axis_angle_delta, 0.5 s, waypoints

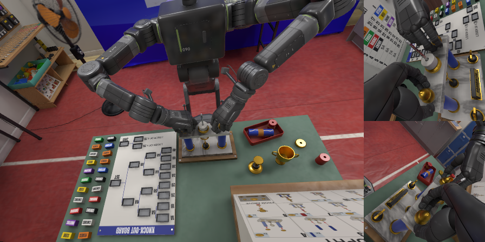R 449 -73 1065, 0 0 -100, -24 97 0, 30, tips 15 24 125, 24 69 125, 7 70 125, -10 40 66, -21 39 60. L 451 78 1065, 0 0 -100, -56 83 0, 31, tips 14 -24 124, 24 -69 126, 7 -70 126, -10 -40 65, -22 -40 58. Base. Camera 831 22 1641, -59 -15 -80, 0 98 -18

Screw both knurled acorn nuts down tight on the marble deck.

right position: 0.0 0.1 -0.1; rotation: 0.00 -0.01 1.00 39.4; gripper: 3.1; thumb: 0.0 -0.1 -0.1; index: 0.0 0.0 0.0; ring: 0.0 0.1 0.0; little: 0.0 0.0 0.0
left position: -0.1 0.0 -0.1; rotation: 0.00 0.01 1.00 39.6; gripper: 3.1; thumb: 0.0 0.0 0.0; index: 0.0 -0.1 0.0; middle: 0.0 0.0 0.0; ring: 0.0 0.0 0.1; little: 0.1 0.0 0.1
base: 0.0 0.0 0.0
